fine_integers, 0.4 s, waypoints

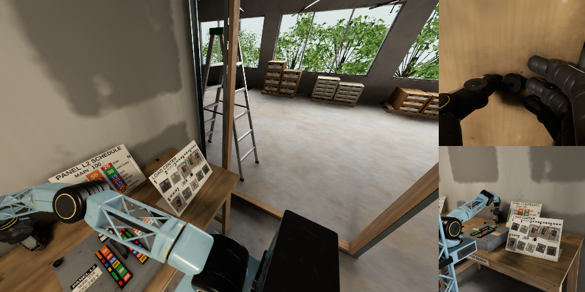R 930 335 23, 0 0 -100, 100 1 0, 36, tips 0 -31 176, 30 28 178, 0 29 178, -30 28 178. Base. Camera -13 129 836, 44 -70 -56, -84 -54 0
92961,33525,2340,-22101,-22299,7,3600,0,-3064,17564,3034,2807,17782,0,2866,17797,-3034,2804,17775,0,0,0

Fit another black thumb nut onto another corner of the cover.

92780,33439,2210,-22094,-22299,21,3239,0,-2745,17560,3034,2511,17782,0,2583,17800,-3034,2505,17775,9,0,0
